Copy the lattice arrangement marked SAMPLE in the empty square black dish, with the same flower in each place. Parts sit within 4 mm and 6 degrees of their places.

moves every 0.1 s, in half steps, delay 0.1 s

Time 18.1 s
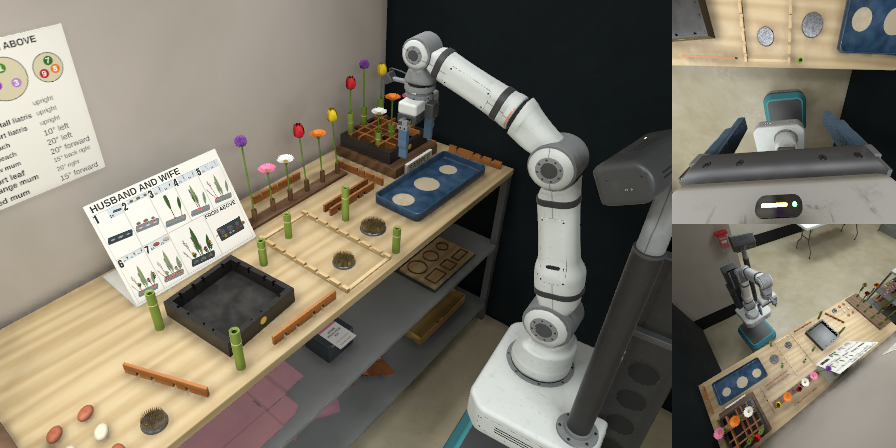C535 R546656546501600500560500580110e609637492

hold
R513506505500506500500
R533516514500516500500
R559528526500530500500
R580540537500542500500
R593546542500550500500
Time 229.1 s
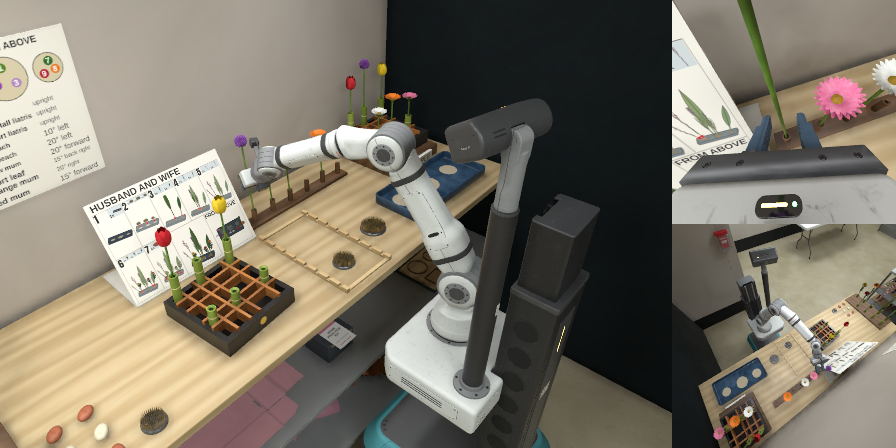C535 R428723617462570561585500553036e529651539

hold
hold
R500498500500500500464
R500500500
hold
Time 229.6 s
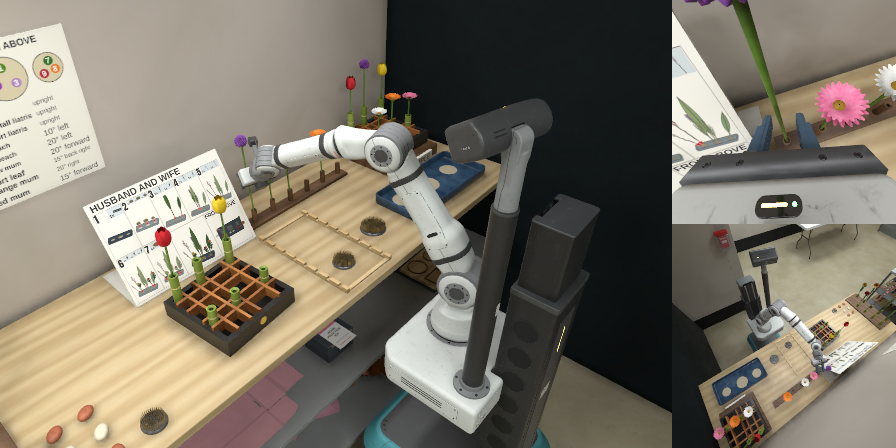C535 R428723618462570561585500553020e528652540

hold
hold
hold
hold
hold
R499472502
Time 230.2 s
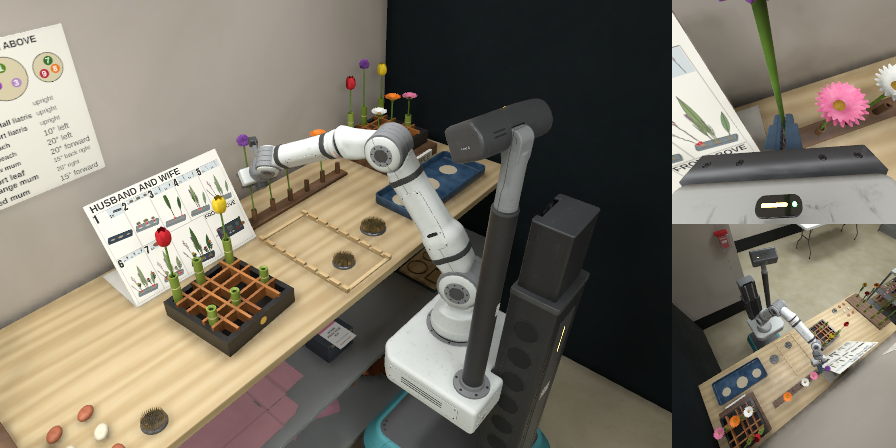C535 R428723618462570561585500553004e528652540

R499444504
R497420501
R498420493500498500500
R500424460500488500500
R503432420500478500500
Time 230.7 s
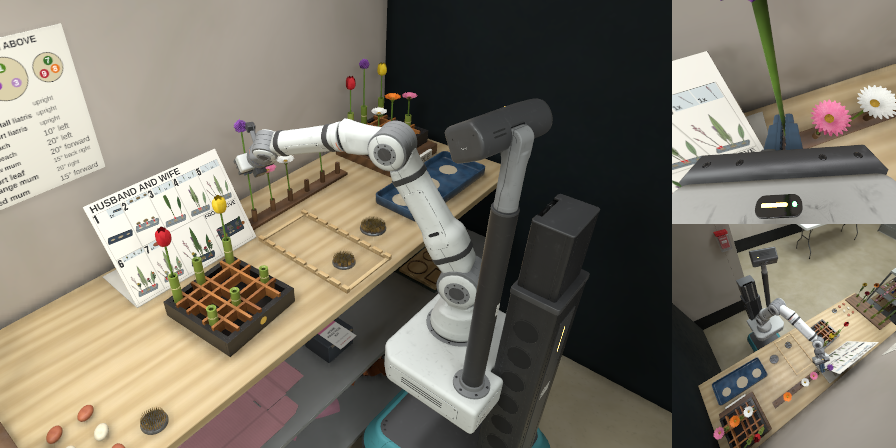C535 R428707617461570560584500554004e532648537

R505436391500472500500
R507442379498468499500
R507446375498466499500
R506446372498466499500
R506448372499466497500
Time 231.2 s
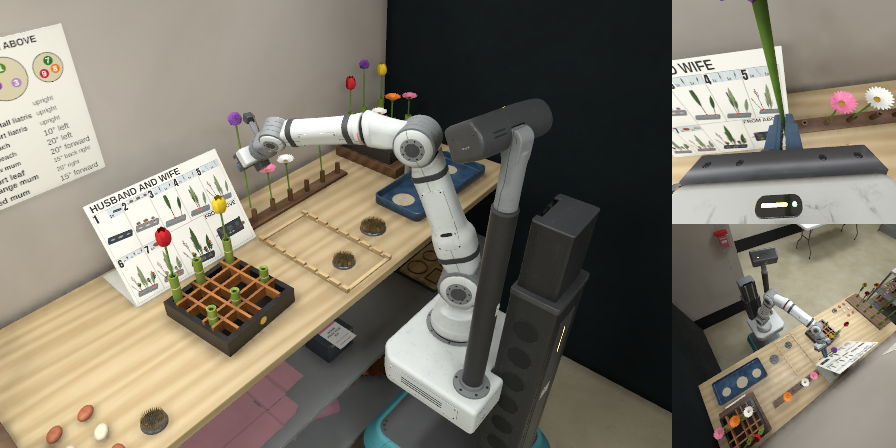C535 R429692588447570548567500574004e548640525

R505452370499468497500
R503454367498468499500
R501460367500470500500
R494468368499474502500
R484478367501480503500
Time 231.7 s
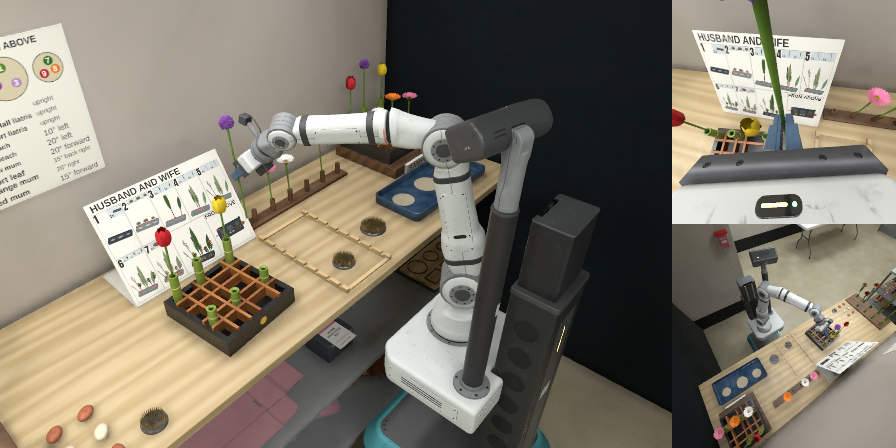C535 R430680555436570532545500589004e559637517

R468492371502490505500
R450506380502502507500
R432526405503512510500
R426538433503514510500
R439540469502510507500
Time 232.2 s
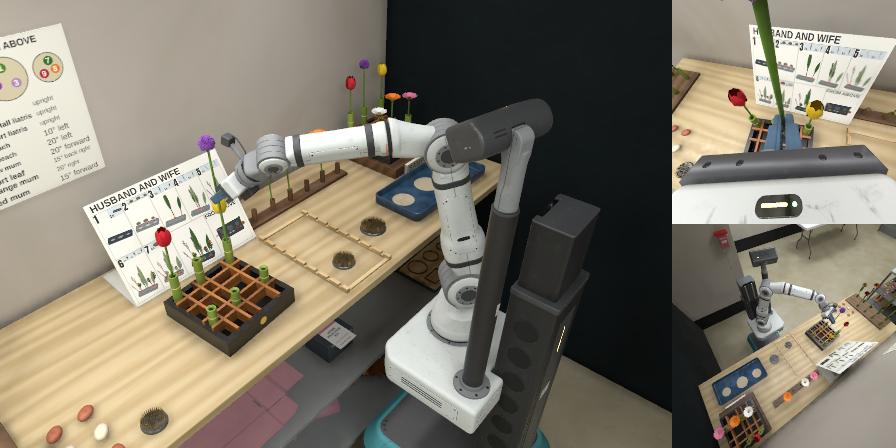C535 R418681526432566534544499590004e549639512

R459534496
R481518506
R492508504
R500500500
hold
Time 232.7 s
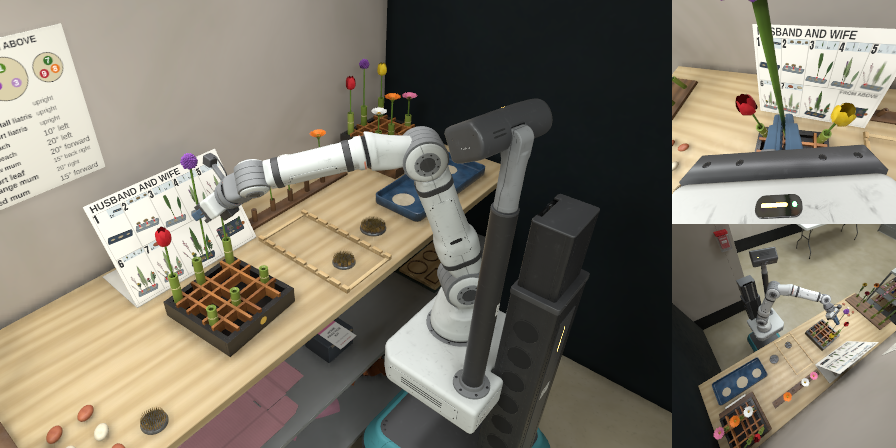C535 R411687524432564536547500588004e543641511

hold
hold
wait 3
R479500511
R460502522499500497500
R450510527
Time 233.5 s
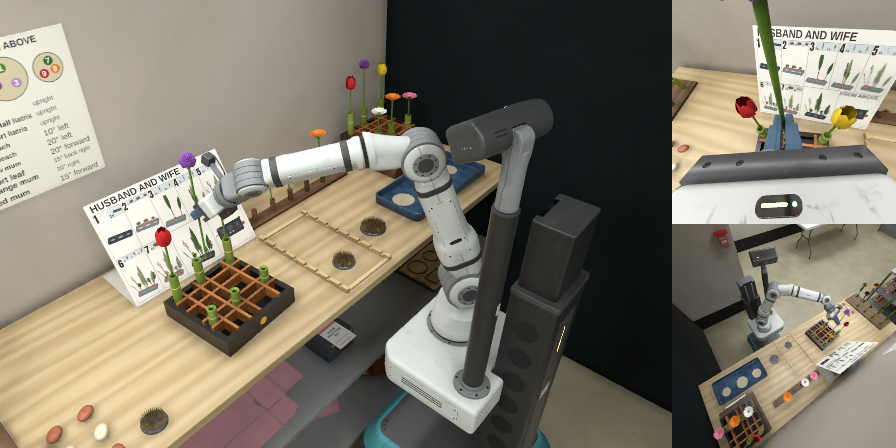C535 R406688527433565535547500588004e539642511

R458512523499500497500
R474516514
R488524509
R499526502
R500524500
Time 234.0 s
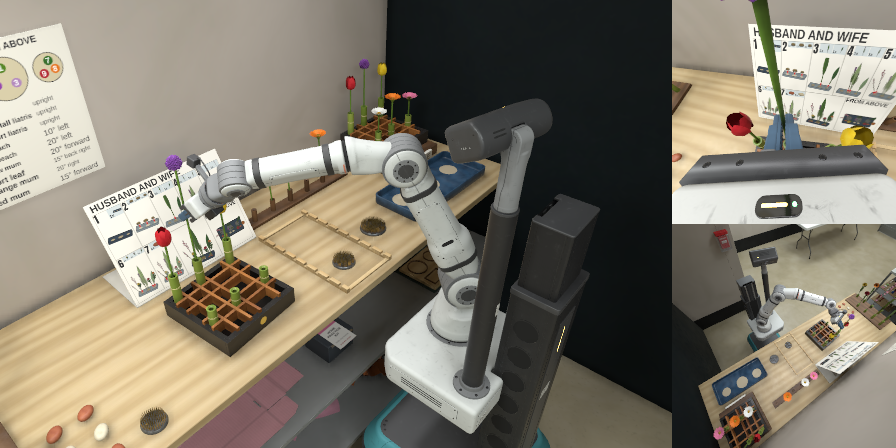C535 R401692530433566535547500588004e533645512

R500516500
R500506500
hold
hold
R500522500500500500509
R501546498502500501500
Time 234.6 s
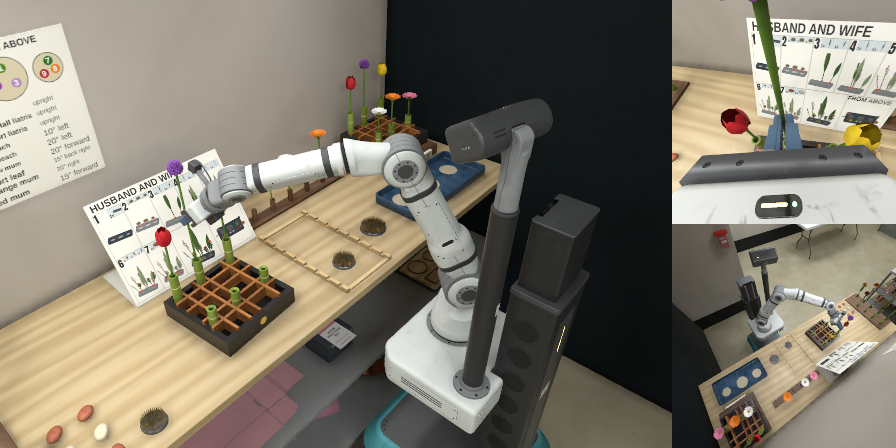C535 R401696530433566535547500588004e533645512

R499564497
R501568498503500499509
R501572498503500499500
R501570498502500501509
R501560498502500501500
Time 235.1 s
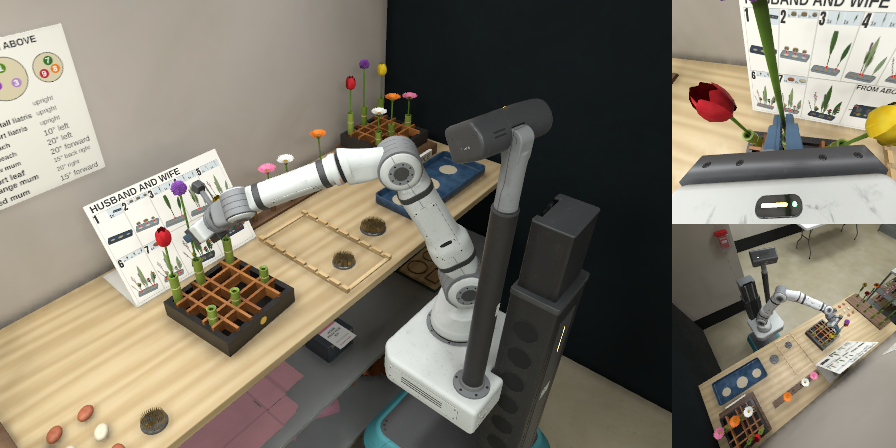C535 R401711529433565537547498588005e529647511

R501546498
R501530498
R500516500500500500521
R500506500
hold
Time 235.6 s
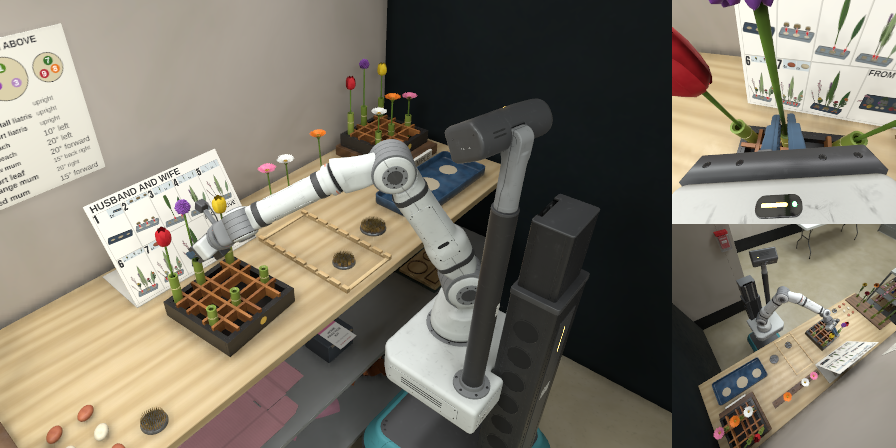C535 R401720529433565537547498588019e527648511

hold
hold
hold
hold
hold
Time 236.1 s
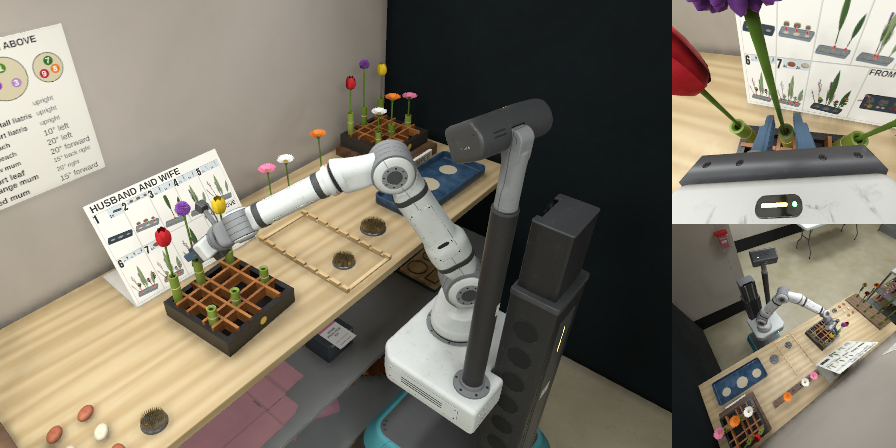C535 R401721529433565537547498588026e527648511

hold
hold
R526500488
R551500476500502500510
R573496482
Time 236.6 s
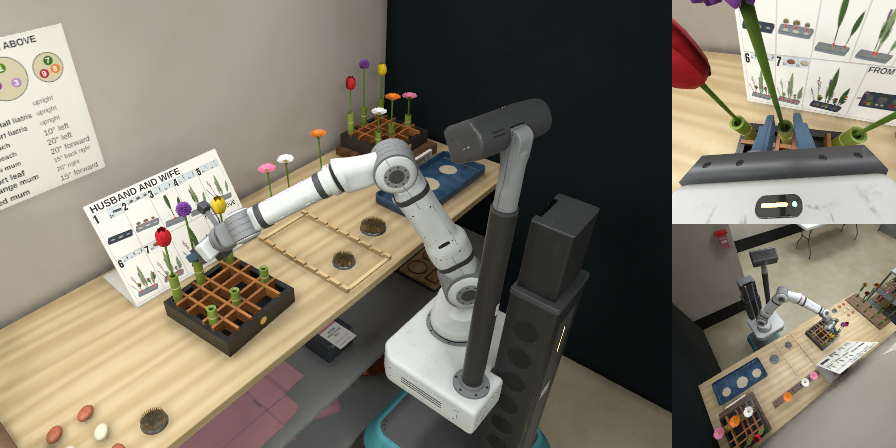C535 R406721527433565537547498588026e531646510

R578496507500504500500
R581494553499508497500
R580490591497512497500
R578490613496514494500
R577490617496514494500
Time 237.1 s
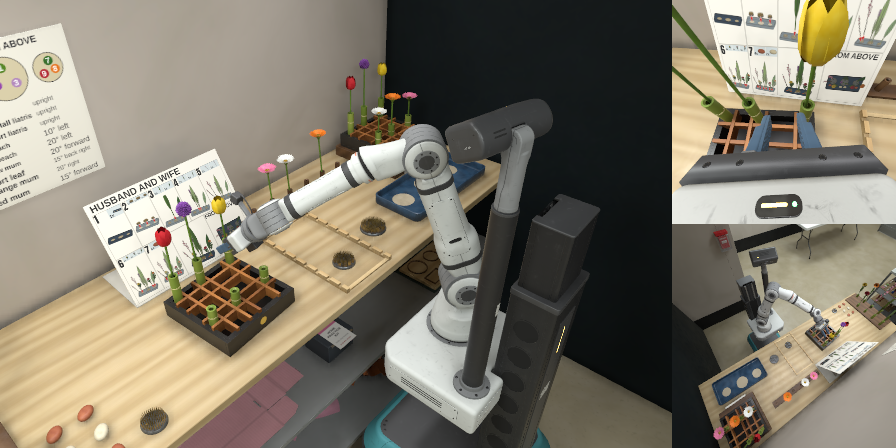C535 R428718545438567541554498584036e547640515

R574494618497518497500
R573498622497522497500
R568506624497528497500
R561514626499534497500
R549530630498546499500
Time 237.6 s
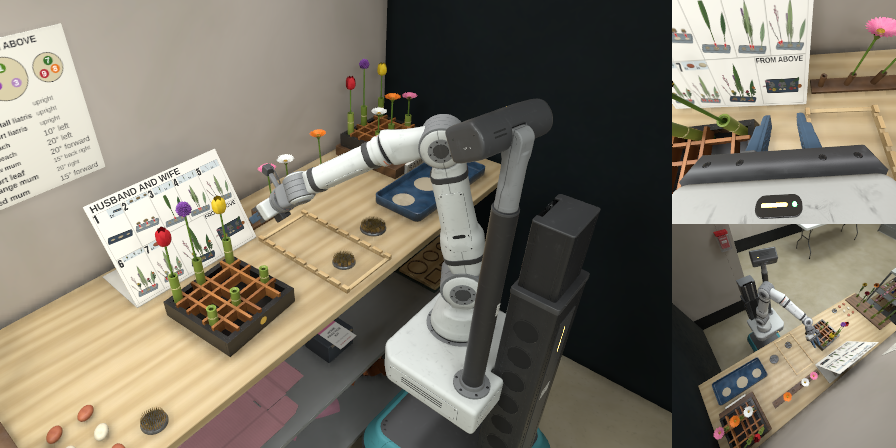C535 R445720576450569553572499569036e555638520

R538542631498554499500
R524548632500556500500
R513546628500554500500
R500534617500542500500
R491522601502528501500
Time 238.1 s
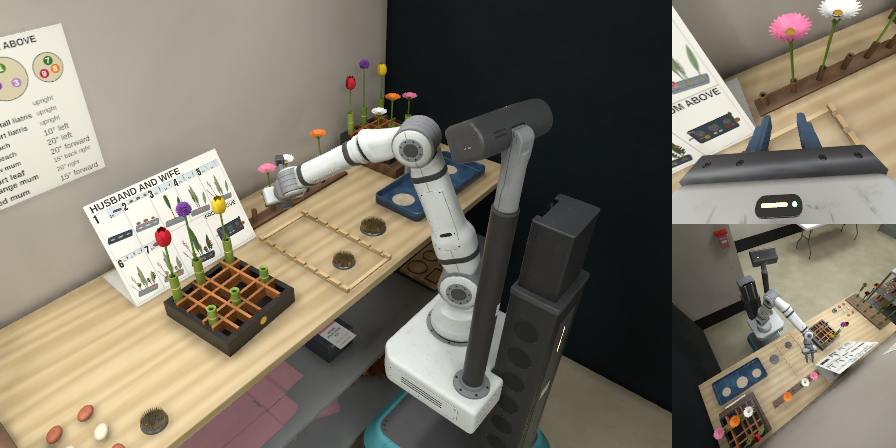C535 R450730605475570567594500535036e539644531

R486510580502514501500
R485504560
R490500535
hold
hold
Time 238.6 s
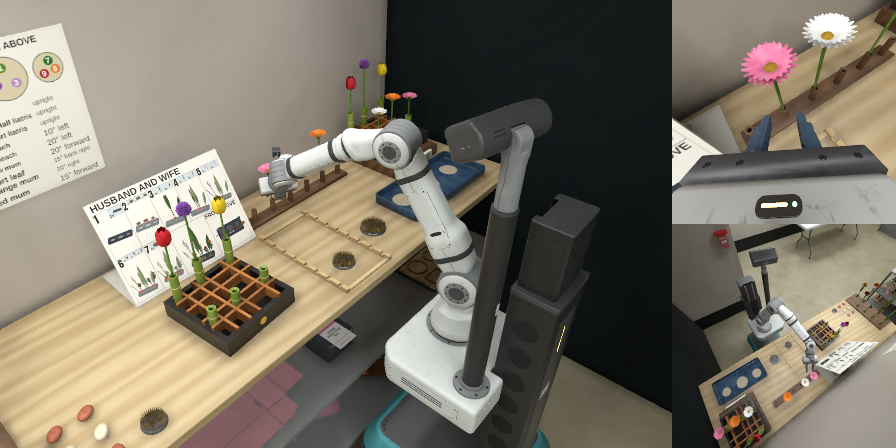C535 R447731619479570568596500529036e533648538

hold
hold
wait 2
R494500517
R490500535
R486502546
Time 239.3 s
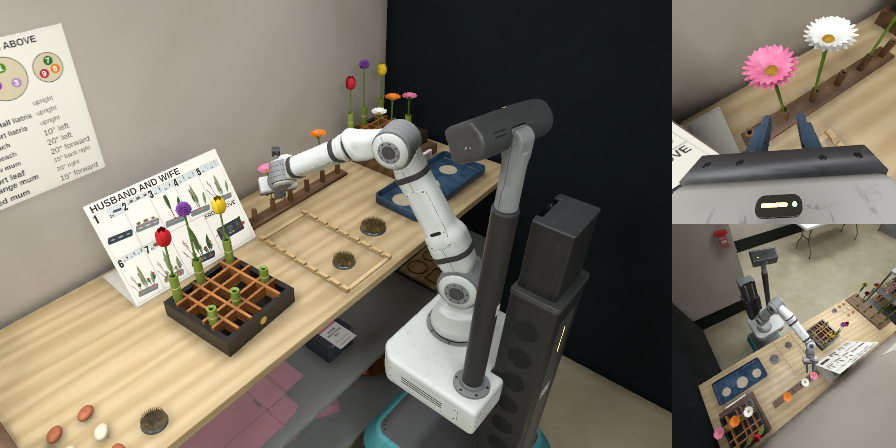C535 R446731622479570569596500529036e531650539

R486498544
R488498538
R491498531
R494500517
hold
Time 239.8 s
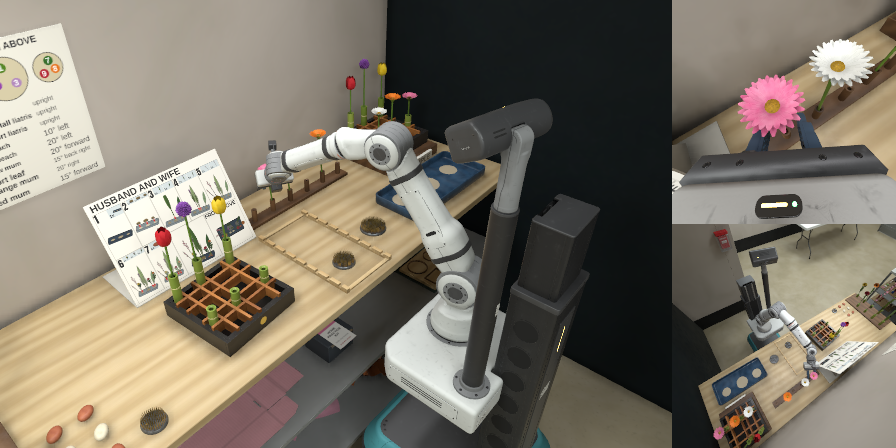C535 R444731630479570568596500529036e528653544

hold
R500498500500500500464
hold
hold
hold
hold
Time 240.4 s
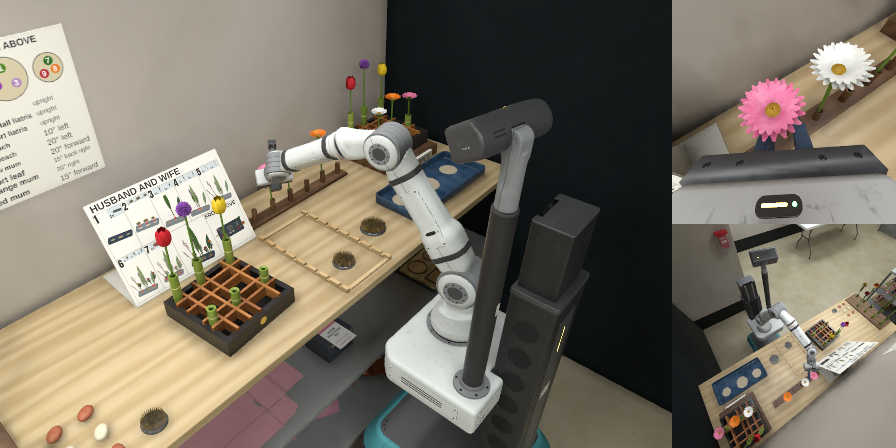C535 R443731630479570568596500529013e528653544

hold
hold
hold
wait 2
R500474500
R501448498
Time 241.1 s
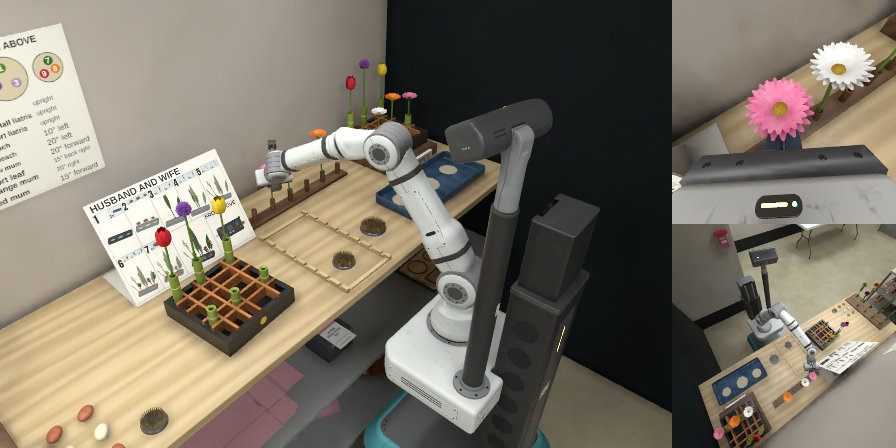C535 R443731630479570568596500529004e528653544

R503426499
R502424494
R502430471500502500500
R502440441502506501500
R504460408502508501500
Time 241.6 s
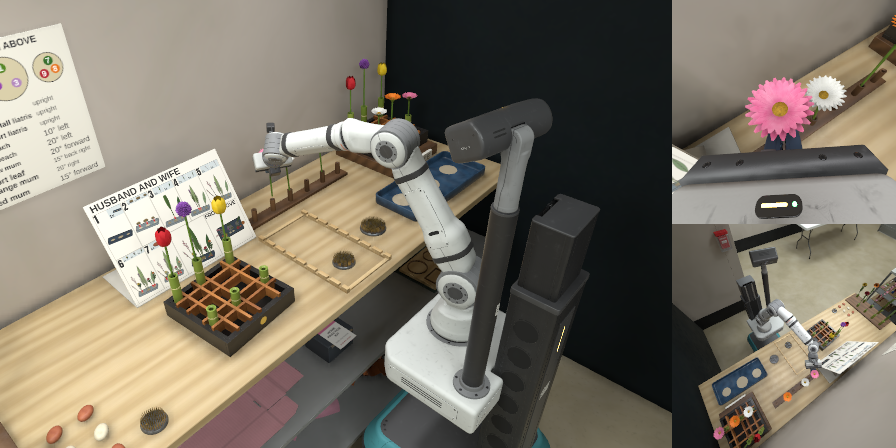C535 R444714627479570569596500528004e534648538

R503478386500508500500
R504488376498510499500
R505490374498510499500
R505490374498510499500
R506488372500510500500
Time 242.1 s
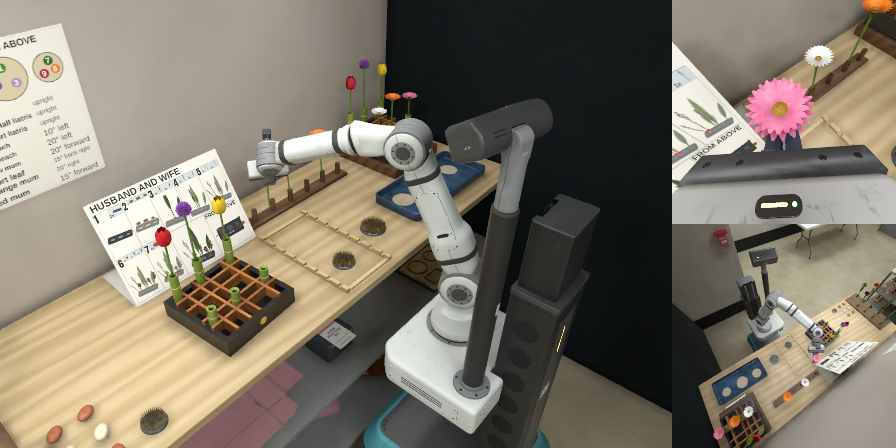C535 R445708594485569571598500520004e540643525

R504490372500510500500
R504490372499510497500
R503490374498510499500
R505490374498510499500
R505490374498508499500
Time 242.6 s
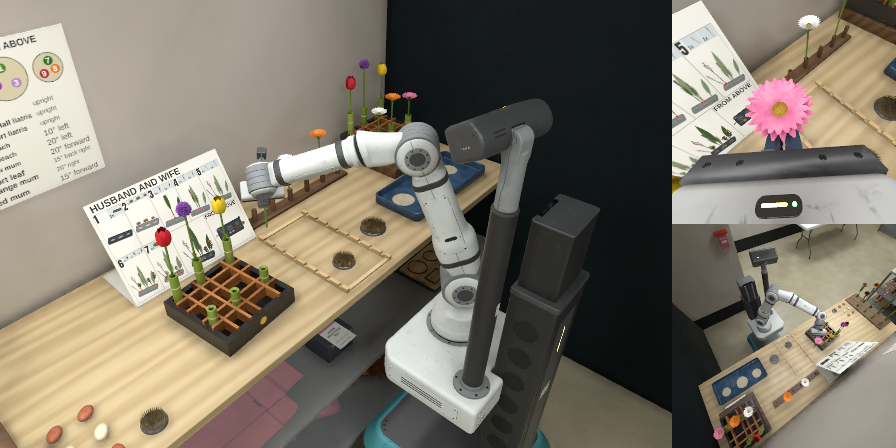C535 R446705565491569572599501512004e542641515

R503490374500508500500
R505490374500510500500
R504492382498510499500
R502502418498508499500
R499514455
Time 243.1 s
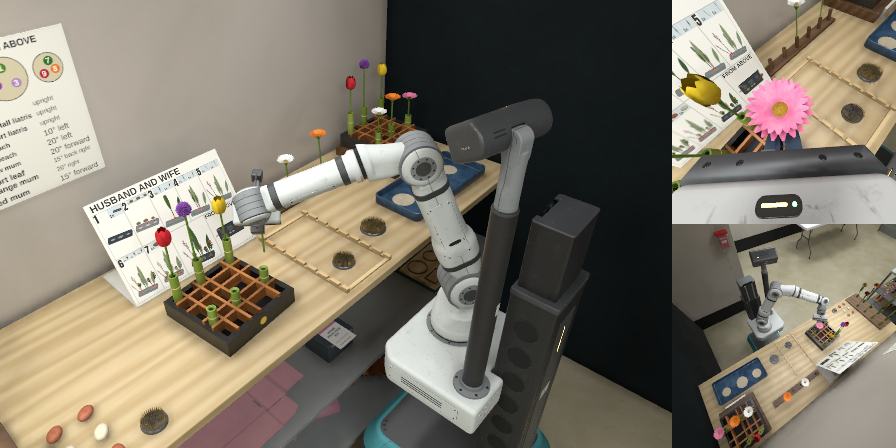C535 R447702534496569572600501505004e539643507

R499514485
R499506496
hold
hold
hold
hold
